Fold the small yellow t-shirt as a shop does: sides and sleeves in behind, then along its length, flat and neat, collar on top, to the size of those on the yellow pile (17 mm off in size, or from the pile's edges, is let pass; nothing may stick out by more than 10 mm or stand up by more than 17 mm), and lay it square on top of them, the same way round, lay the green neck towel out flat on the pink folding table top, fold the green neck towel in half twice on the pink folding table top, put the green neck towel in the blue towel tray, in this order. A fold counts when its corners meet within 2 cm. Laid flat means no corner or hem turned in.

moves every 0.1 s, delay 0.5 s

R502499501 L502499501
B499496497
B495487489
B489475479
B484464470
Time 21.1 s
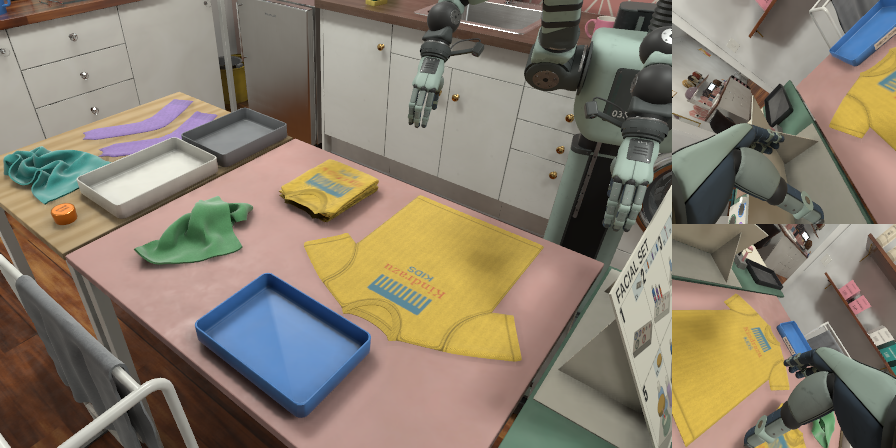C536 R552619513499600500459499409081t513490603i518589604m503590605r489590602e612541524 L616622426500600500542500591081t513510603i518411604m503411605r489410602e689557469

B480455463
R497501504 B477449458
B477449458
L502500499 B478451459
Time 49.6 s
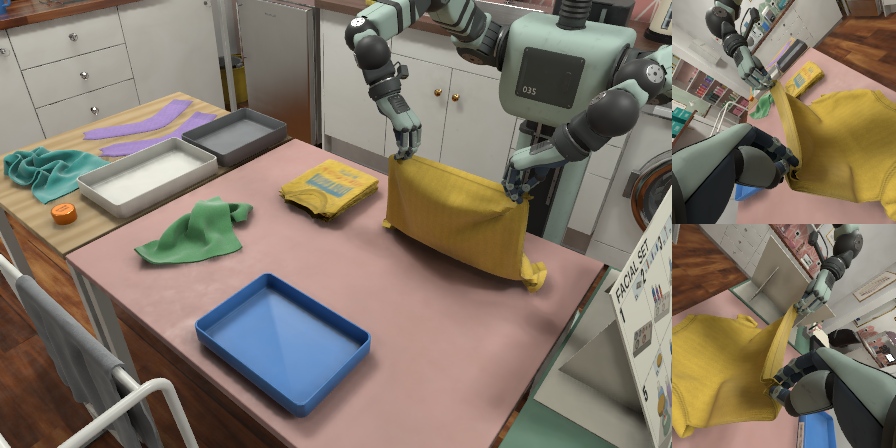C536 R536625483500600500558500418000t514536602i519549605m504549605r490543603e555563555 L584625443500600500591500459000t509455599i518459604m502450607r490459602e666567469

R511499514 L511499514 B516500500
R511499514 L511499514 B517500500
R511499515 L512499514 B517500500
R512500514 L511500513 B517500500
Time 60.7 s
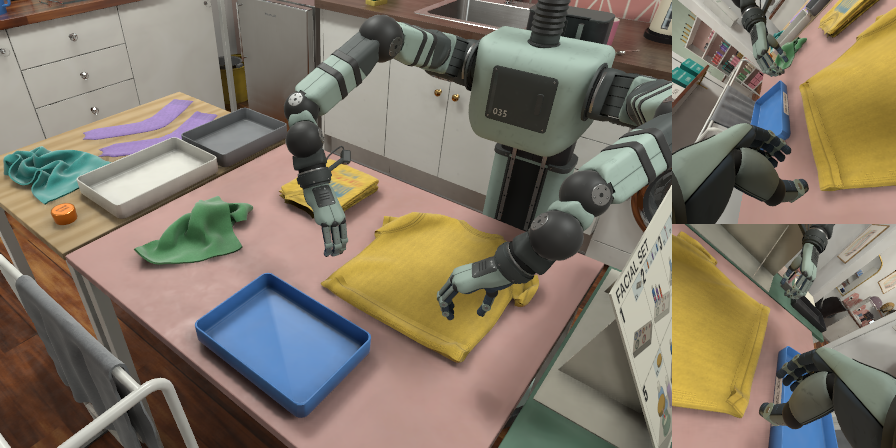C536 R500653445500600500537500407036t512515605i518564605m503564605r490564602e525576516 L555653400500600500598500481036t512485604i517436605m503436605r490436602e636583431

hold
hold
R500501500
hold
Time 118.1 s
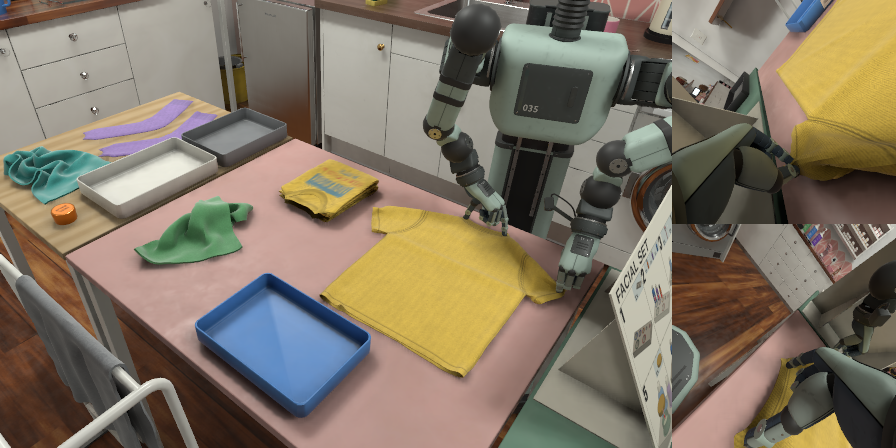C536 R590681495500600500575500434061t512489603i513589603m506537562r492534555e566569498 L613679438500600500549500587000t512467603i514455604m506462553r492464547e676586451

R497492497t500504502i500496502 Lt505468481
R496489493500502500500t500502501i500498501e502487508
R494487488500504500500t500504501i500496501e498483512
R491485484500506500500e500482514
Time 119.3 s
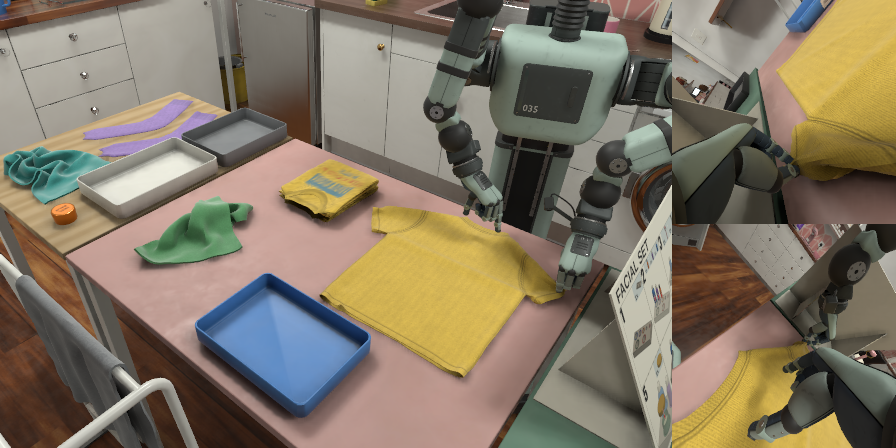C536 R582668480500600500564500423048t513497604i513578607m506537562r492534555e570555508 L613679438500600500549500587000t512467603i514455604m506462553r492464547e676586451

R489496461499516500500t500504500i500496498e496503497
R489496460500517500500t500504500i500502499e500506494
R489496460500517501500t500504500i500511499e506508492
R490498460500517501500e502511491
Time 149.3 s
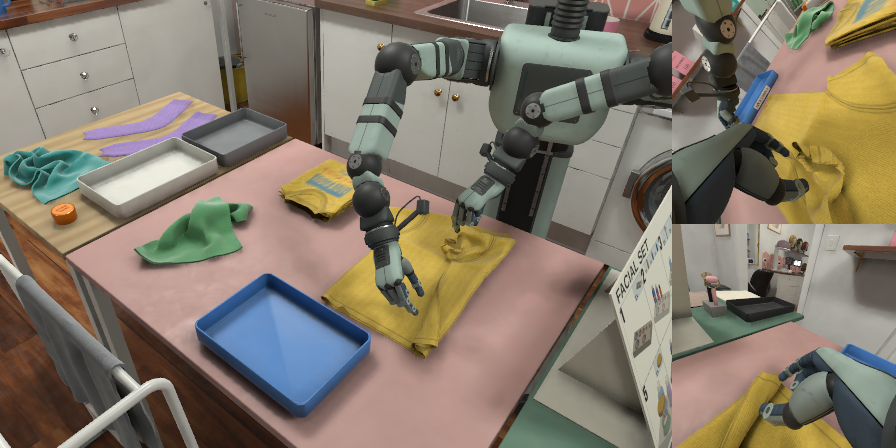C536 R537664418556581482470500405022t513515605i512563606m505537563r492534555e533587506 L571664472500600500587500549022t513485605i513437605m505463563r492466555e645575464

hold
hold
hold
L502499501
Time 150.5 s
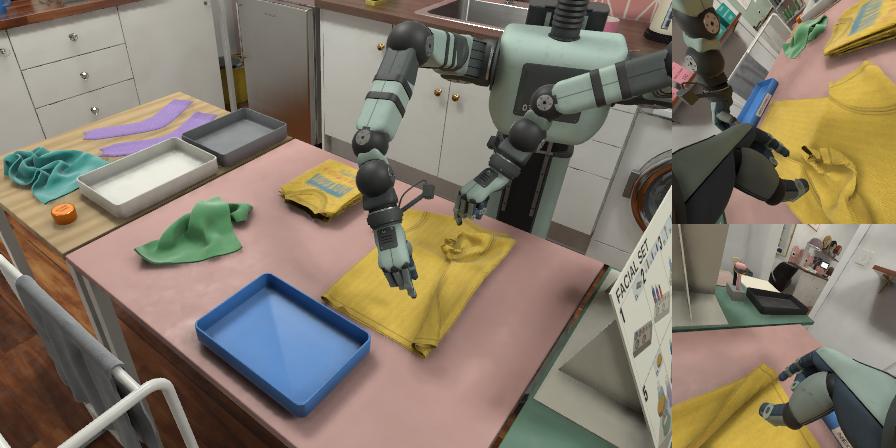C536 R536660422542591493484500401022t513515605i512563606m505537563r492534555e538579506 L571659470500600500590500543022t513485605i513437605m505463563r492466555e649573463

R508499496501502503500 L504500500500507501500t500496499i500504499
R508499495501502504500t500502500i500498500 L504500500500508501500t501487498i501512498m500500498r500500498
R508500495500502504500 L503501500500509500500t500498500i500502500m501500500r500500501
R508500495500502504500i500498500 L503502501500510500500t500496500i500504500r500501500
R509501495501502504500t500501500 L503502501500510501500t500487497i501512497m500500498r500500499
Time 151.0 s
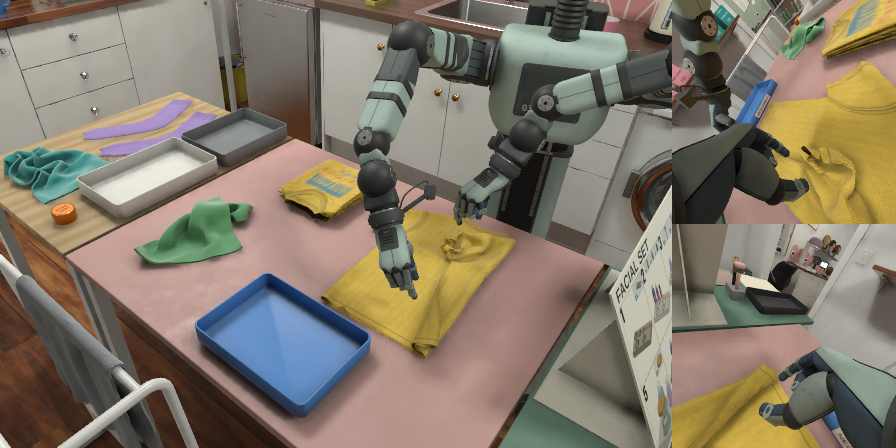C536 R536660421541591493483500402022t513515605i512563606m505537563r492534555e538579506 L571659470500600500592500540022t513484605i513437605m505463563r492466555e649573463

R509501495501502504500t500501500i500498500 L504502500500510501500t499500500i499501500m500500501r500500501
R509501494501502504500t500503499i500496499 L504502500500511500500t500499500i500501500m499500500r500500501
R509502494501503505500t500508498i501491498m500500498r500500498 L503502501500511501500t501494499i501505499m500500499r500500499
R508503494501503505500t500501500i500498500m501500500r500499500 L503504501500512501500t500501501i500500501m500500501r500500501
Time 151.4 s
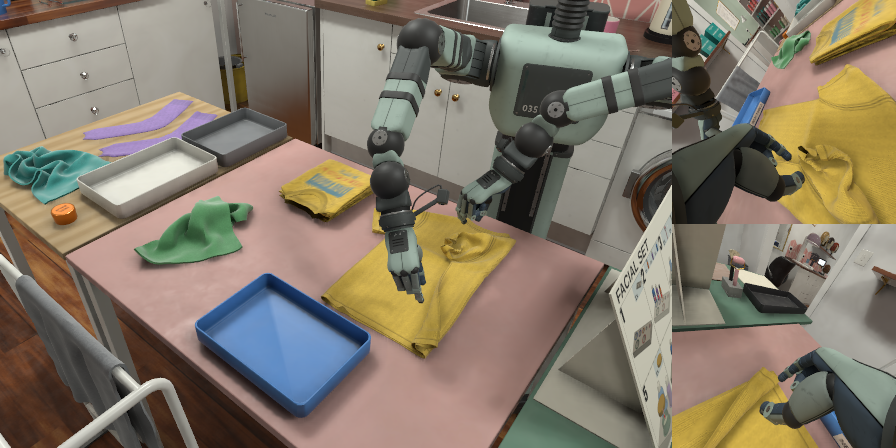C536 R540660418535593492479500402020t513517605i513562606m505537563r492534555e544577503 L573660470499600500597501526012t513478604i513443605m506463562r492466555e654575460

R508502494501503505500t500504499i500495499m500500499r500500499 L503504500500512500500t500495499i500504499m500500499r500500499
R509503494501503505500t499497501i499503501m500500501r500500501 L502504500500512500500t499504502i498495502m500500501r500500501
R509503494501503504500t500499501 L503504500500512501500t499501501i499500501
R508503494502503504500 L503505501500513501500t500496499i500504499
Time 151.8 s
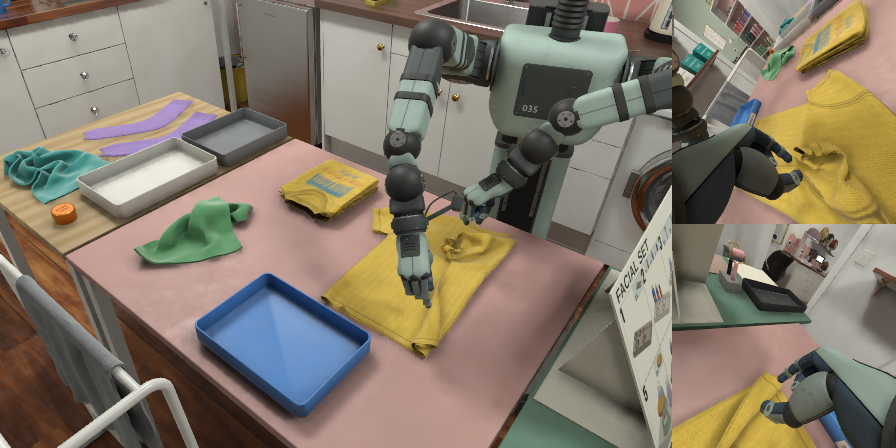C536 R542661416530595493476500403017t513519604i513559605m505537562r492534555e548576501 L573661470499600500599501512006t513474603i513447604m505464562r492466556e657576458

R507503495502502505500i500501500 L502505500500513500500t500499500i500501500
R507504495501502505500 L502505500500513500500t500498500i500501500
R506504495501503505500 L502505500500513500500t501494498i501505498m500500499r500500498
R506504495501503504500 L502505500500513500500t500501500i500499500m500500501r499500500
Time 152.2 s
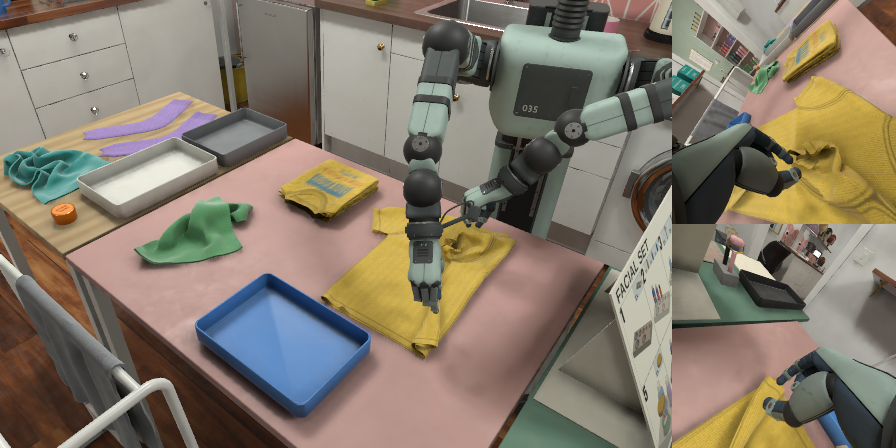C536 R546663412522597493471500404014t512520604i513557605m505536562r492534555e555577497 L575663470498600500600502491003t513472604i513448605m505464562r492466555e660579456

R506504495502503504500 L502505500500513500500t501496499i501504499m500500499r500500499
R506504495502503505500 L501505500500514500500t499504502i499496502m500500501r500500501e495510498
R506505495502503505500 L501506500500516500500t500501500i500499500
R506505496501503505500 L501507501500516500500t501492497i501507497m500500499r500500499
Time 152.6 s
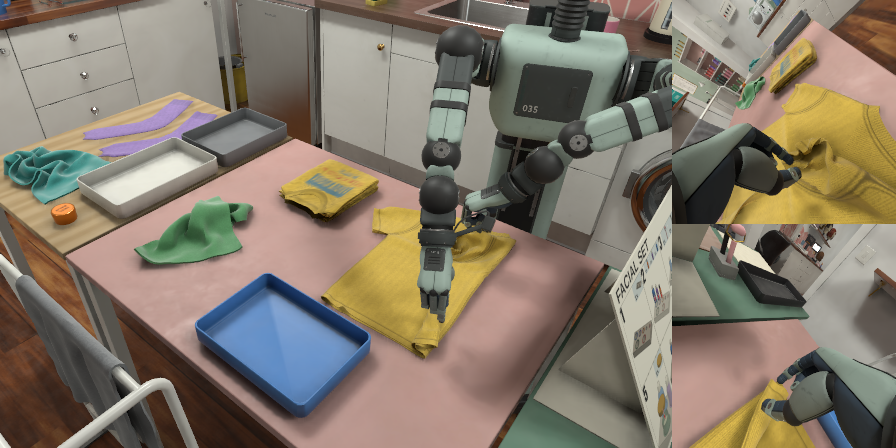C536 R549665410516599495468500405015t513520605i513558605m505537562r492534555e560578495 L575665470498600501596503473000t513470604i513450605m505464562r492466555e660581455

R505505496501503505500 L501507501500514500500t500501500i500500501m500500501r500500501
R504505497502503504500 L501507500500512500500
R504506497501502503500 L501507500500511500500t499505502i499496502m500500501r500500501
R503506498501502503500 L501508500500509500500
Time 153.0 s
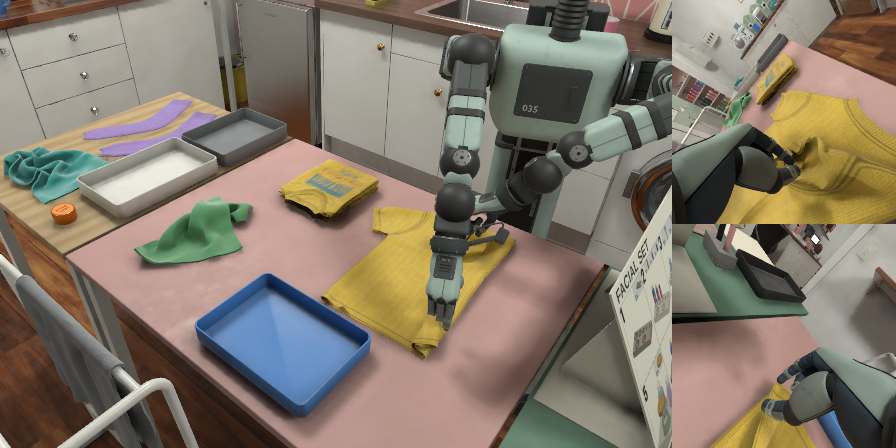C536 R551668407508600498463501407015t513520605i513558605m505537562r492534555e566582492 L576668469498600501587502451000t513469604i514451605m505464562r492466555e658585455

R502507500 L501509501500506500500
R502507500 L501509501500503500500
R501509501 L500509501
R500510501 L500511501
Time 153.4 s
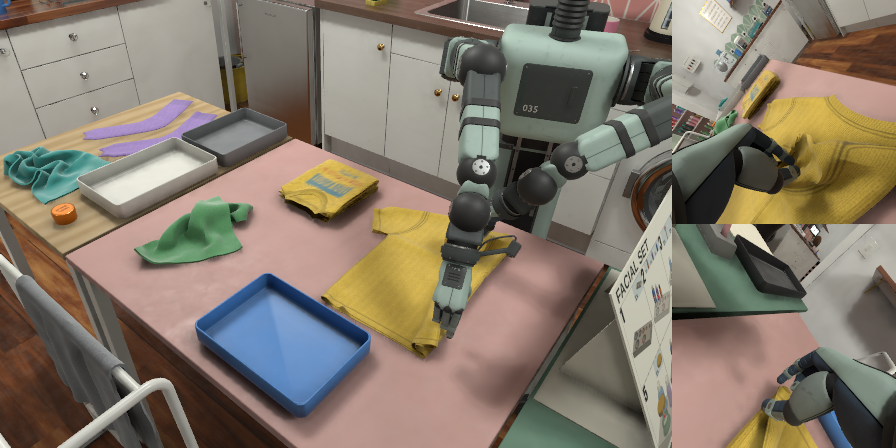C536 R553671405502600499460500409015t513520605i513558605m505537562r492534555e571586490 L576671469498600502576503435000t513469604i513452606m505464563r491466556e654587455

R500510501 L500511501500500500500
R500506502 L501507501
L501502501
hold
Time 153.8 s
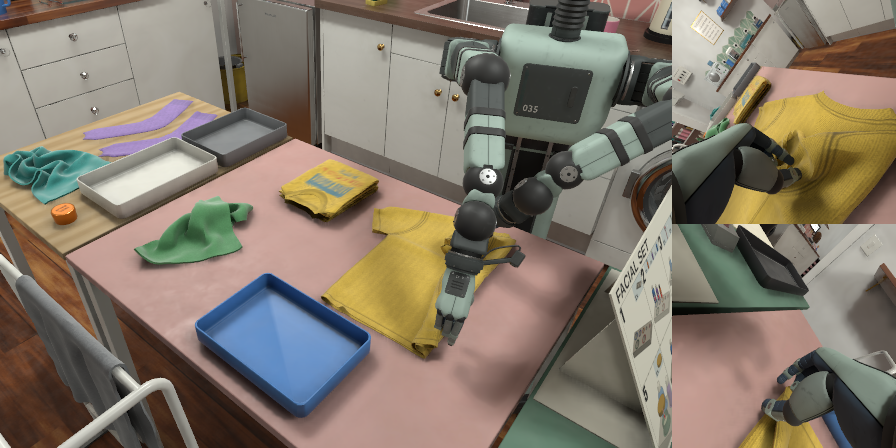C536 R553674404500600500458500409015t513520605i513558605m505537562r492534555e572590489 L576676469498600502571503430000t512470605i513451606m505464563r491466556e651589456

R501499501
hold
hold
hold
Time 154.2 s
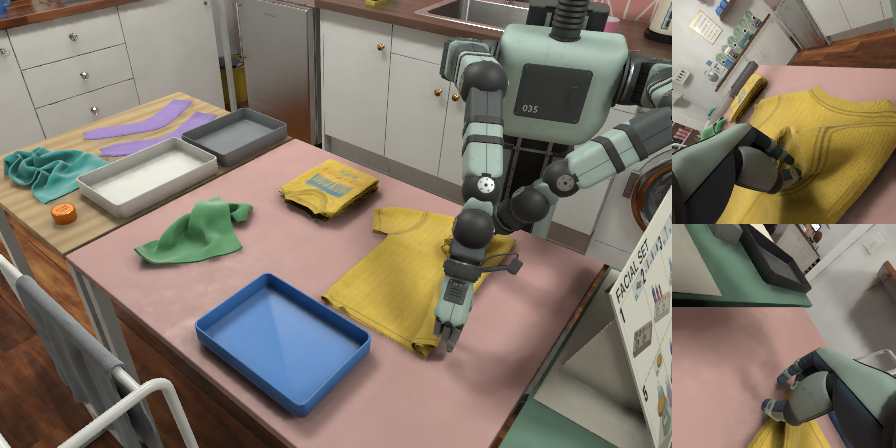C536 R553678404500600500458500409015t513520605i513558605m505537562r492534555e572592489 L576679469498600502571503430000t512470605i513451606m505464563r491466556e650591456

hold
R499499502 L500499501
L499499501
hold
hold
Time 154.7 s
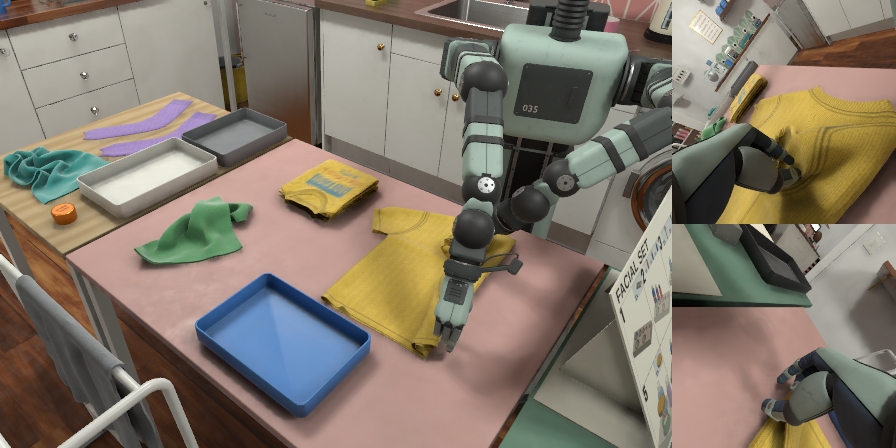C536 R553678404500600500458500409015t513520605i513558605m505537562r492534555e572593489 L576679469498600502571503430000t512470605i513451606m505464563r491466556e650591455

hold
L501501501
L501502501
L500502501
L500502501
hold
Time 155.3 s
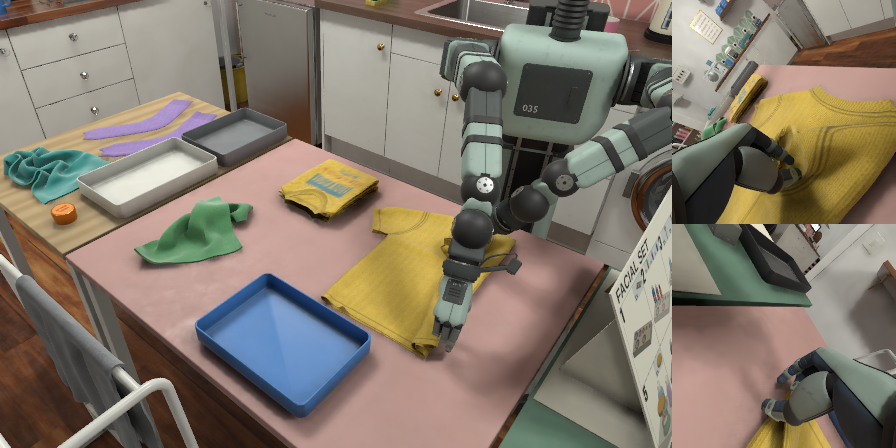C536 R553678404500600500458500409015t513520605i513558605m505537562r492534555e571593489 L576679469498600502571503430000t512470605i513451606m505464563r491466556e650591456

hold
R498499503 L500501501t500501500i500499500
R495499505 L499501502
R494499506 L498500503t500505500i499494500
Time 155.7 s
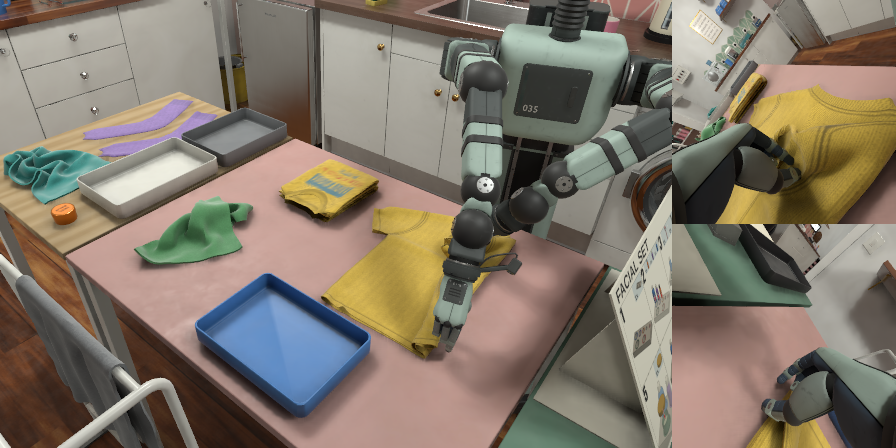C536 R553678404500600500458500409015t513520605i513558605m505537562r492534555e571592489 L576680469498600502571503430000t512470605i513451606m505464563r491466556e650592456

R494499506 L498500503t501502500i500497500
R494499506 L498500503t500505500i499493500
R494499506 L498500503t500503500i499496500
R494499505 L499500503t500507499i499492499
R494499505 L499500503t500504500i499495500
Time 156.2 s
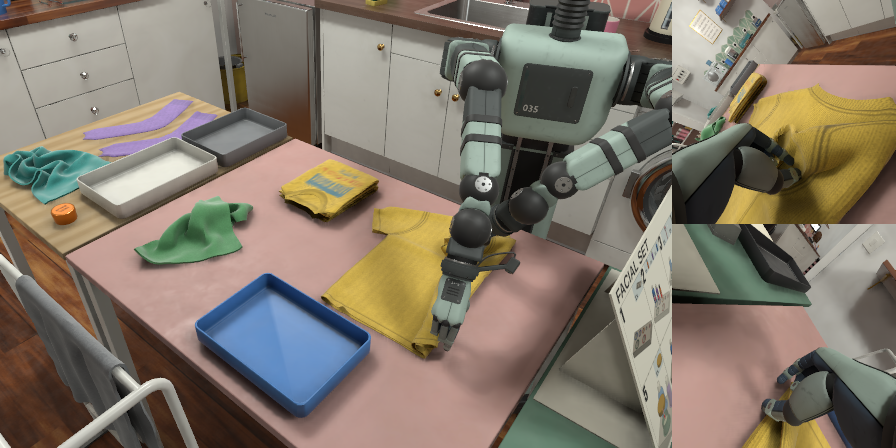C536 R551678405500600500458500409015t513520605i513558605m505537562r492534555e570591489 L575680469498600502571503430001t512471605i513451605m505464563r491466556e649592456

R495499506 L498500503t501507500i500492500
R495499506 L498500503t501507500i500493500
R494499506 L499500503t500510499i500490499
R494499505 L499500503i500493500
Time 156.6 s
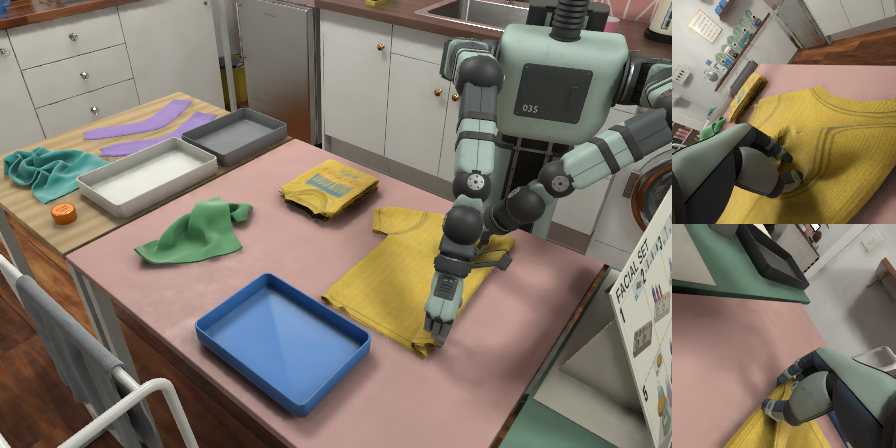C536 R549678407500600500458500409015t513520605i513558605m505537562r492534555e569590490 L574680470498600502571502430007t513475605i513447605m505464563r491466556e649592456

R494499505 L499499503t500510500i500491500
R494499506 L499499503t500509500i500492500
R495499506 L498500503t500510500i500491500
R495499505 L498500503
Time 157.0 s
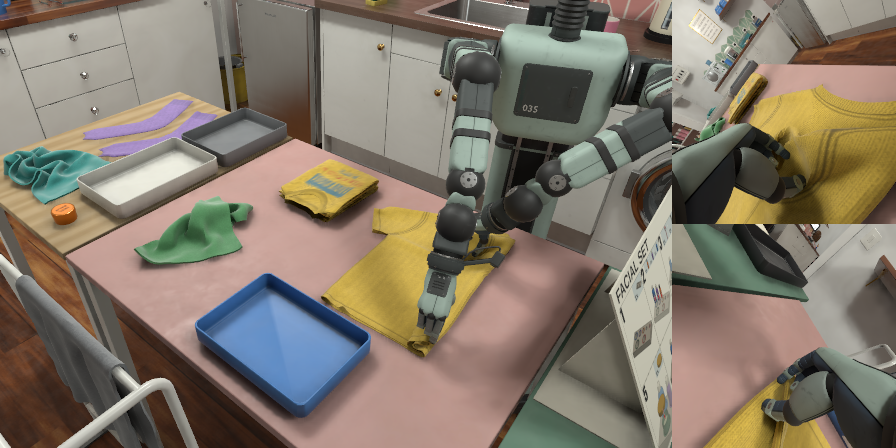C536 R546678409500600500458500409015t513520605i513558605m505537562r492534555e567588490 L573680471498600502571502430018t513482604i513439605m505464563r491466556e648592456

R494499505 L499499503t500508500i500498501
R494499505 L499499503t500507500
R494499505 L499499503
R494500506500501501500 L498500503t501506500i500499500
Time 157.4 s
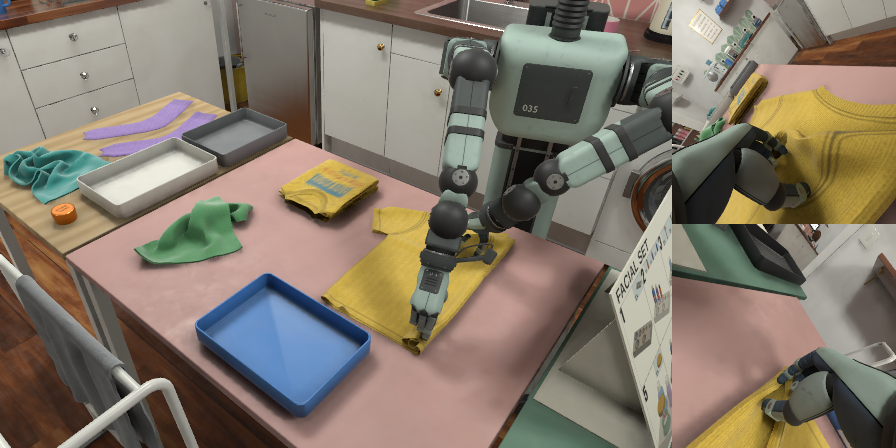C536 R543677411500600500458500409015t513520605i513558605m505537562r492534555e566587491 L573680472498600502571502430033t513492604i512429604m505464563r491466556e647593457

R494500506 L498500503i500498500
R495499505500501500500 L499499502i500497500
R494499505 L499499502t500503500i500496500
R494500505500502500500 L499499503t500502500
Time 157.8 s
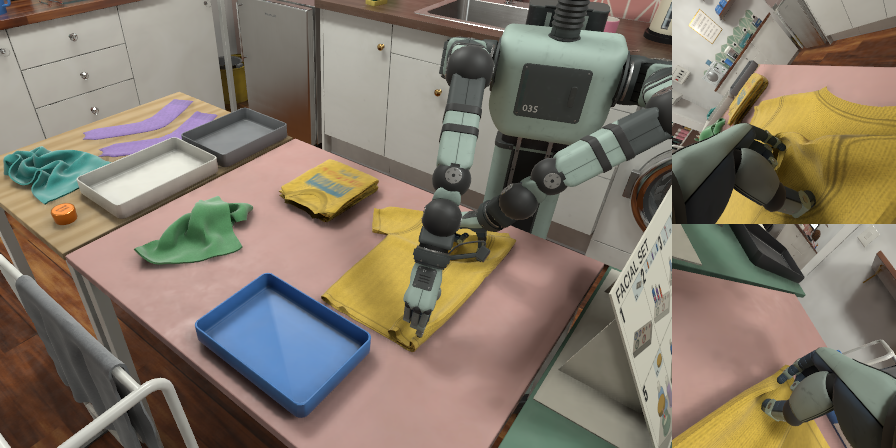C536 R541678413500600500458500409015t513520605i513558605m505537562r492534555e564586491 L572680473498600502571502430042t513499604i512425605m505464563r491466556e647593457

R494500505 L499500503t499503500i500496500
R494500505500502500500 L499500503t499499501
R494500505500502500500 L499499503t499500501i500495500
R494500505500502500500 L499499503t500498501i500498500
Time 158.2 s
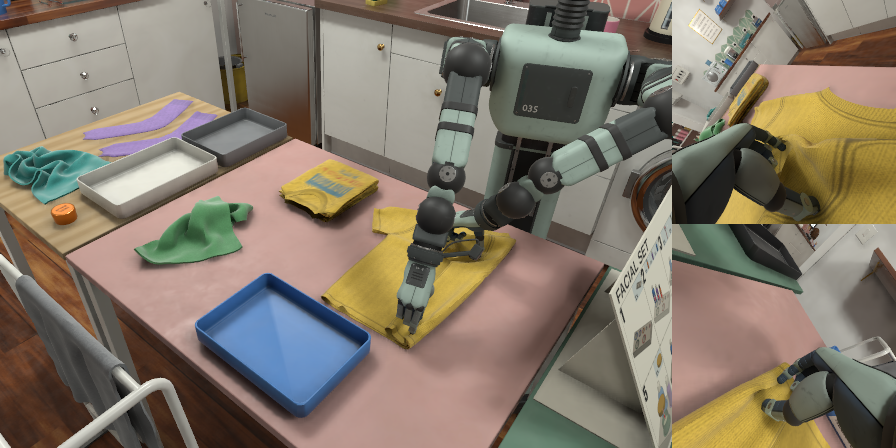C536 R538678415500600500457500410015t513520605i513558605m505537562r492534555e563585492 L571680473498600502571502430048t513504604i512424605m505464563r491466556e646593457

R494500505500502500500 L498499503t500502500i500496499
R494500505500502500500 L498500503
R494499505500502500500 L499500503t501505498i501494498
R495499505500502500500 L499499503t501504499
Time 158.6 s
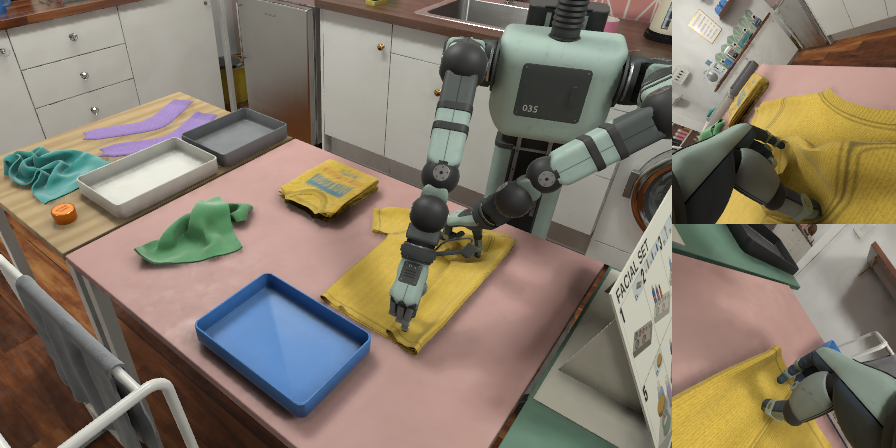C536 R535678417500600500455500411015t513520605i513558605m505537562r492534555e562585492 L570680474498600502571502430053t513507604i512419605m505464563r491466556e645593458

R497499503 Lt501504499
Lt500501500i500499500
hold
hold
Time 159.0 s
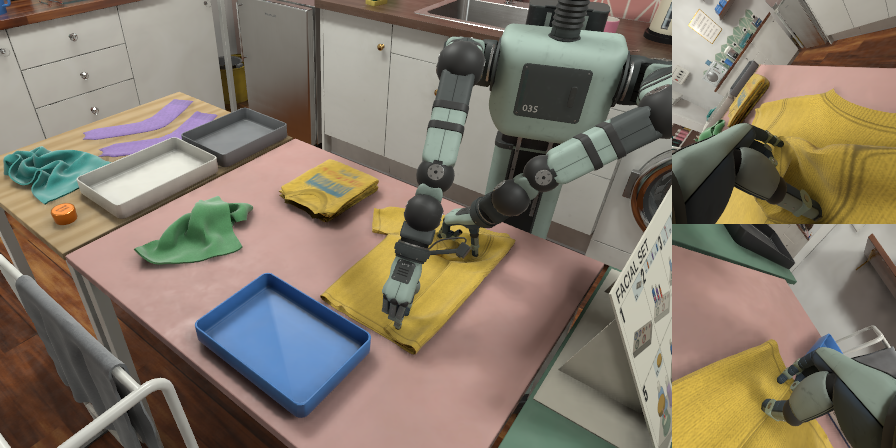C536 R531678418500600500452500412015t513520605i513558605m505537562r492534555e560584493 L569680475498600502571502430056t512508604i512415605m505464563r491466556e644593458

Lt500499500
hold
hold
hold
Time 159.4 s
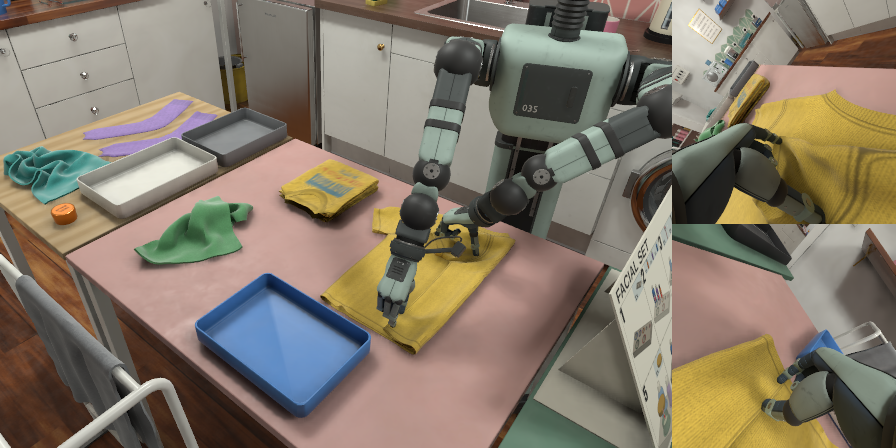C536 R530678419500600500451500413015t513520605i513558605m505537562r492534555e560584493 L568680476498600502571502430062t513512603i513411604m505464563r491466556e644593458

hold
R501497501 L501497501
R501494502 L501494501
R500492502 L500492501
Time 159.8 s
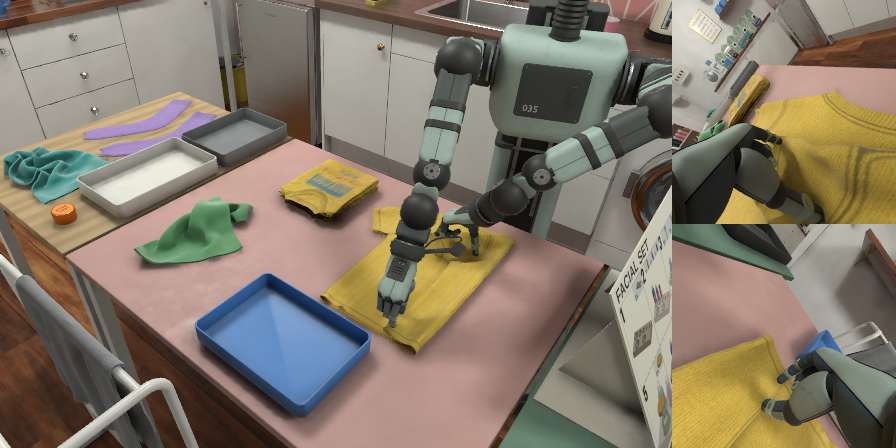C536 R530678419500600500451500413015t513520605i513558605m505537562r492534555e560584493 L568680476498600502571502430061t513511603i513411604m505464563r491466556e644593458

R500492502 L500492501
R500492504 L501492501
R499491504 L501491501t500496501i500503501
R498490505 L501490500t500499500i500501500
R497490508500499500500 L500489499500499500500t500497501i500503501
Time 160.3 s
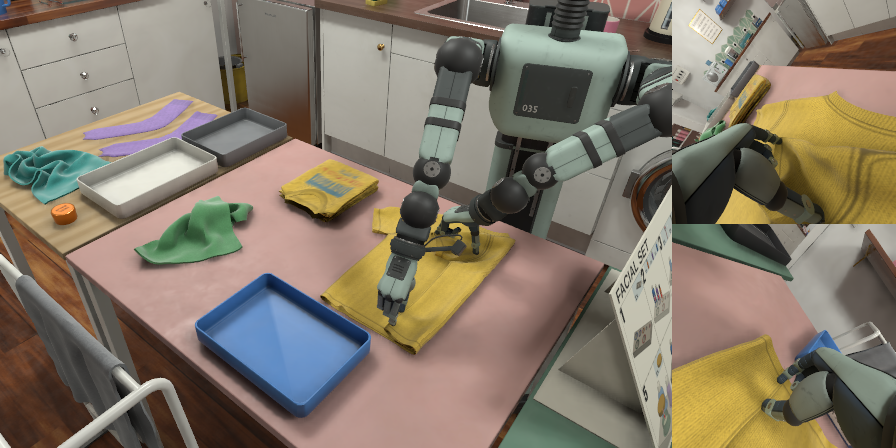C536 R530677419500600500451500413015t513520605i513558605m505537562r492534555e560583493 L568678476498600502571502430061t513511603i513411604m505464563r491466556e644592458

R495489513500497500500 L500489498500497500500t499500500i500499500
R492488517500496500500 L500488497500495500500t500497501i500502501
R490487522500494500500 L499487495499494500500t500499501i500501501e505497498
R487487526500493500500i500501500 L498486493499492499500t500496501i500504501
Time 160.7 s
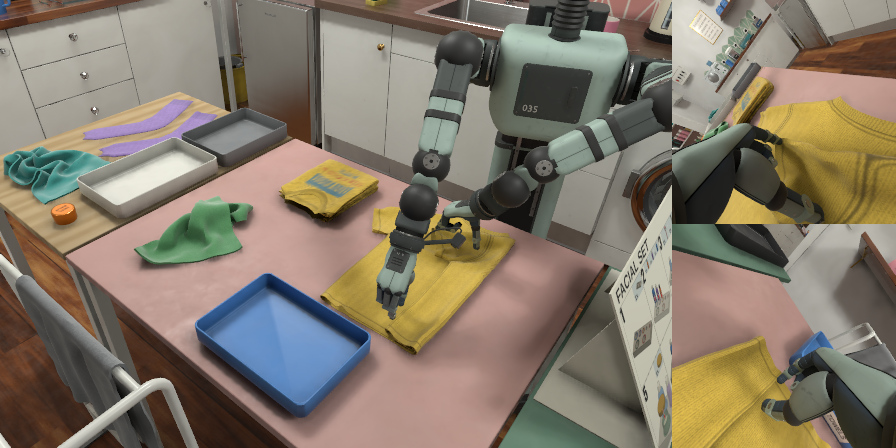C536 R529674420500600500451500413015t513520605i513558605m505537562r492534555e560580494 L568675476498600502571503430059t513509603i513412604m505464563r491466556e644590459

R486487530500492500500e488484514 L497487491500490499500t500494501
R485488532500492500500t500499500 L496487490499490500500t500486502i500509502m500500498r500500498
R485488534500492500500 L496487489499489500500t500498500i500499499m500500499r500500499
R486489535500493499500i500501500 L496487489500488499500t500498500i500499499r501500500
